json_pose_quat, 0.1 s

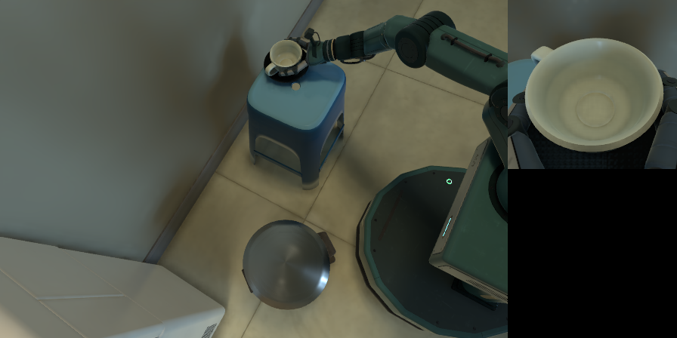R 690 -218 503, 88 31 -36, 33 -94 0, 96, tips 0 -54 122, 10 58 124, -10 55 124. Camera 349 351 1357, 27 -23 -93, -86 -50 -12
{"arm": {"position": [0.690, -0.218, 0.503], "rotation": [0.097, -0.813, -0.138, -0.557], "gripper": 0.096, "thumb": [0.000, -0.054, 0.122], "index": [0.010, 0.058, 0.124], "middle": [-0.010, 0.055, 0.124]}}

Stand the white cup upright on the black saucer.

{"arm": {"gripper": 0.106, "thumb": [0.000, -0.064, 0.122], "index": [0.010, 0.062, 0.124], "middle": [-0.010, 0.062, 0.124]}}
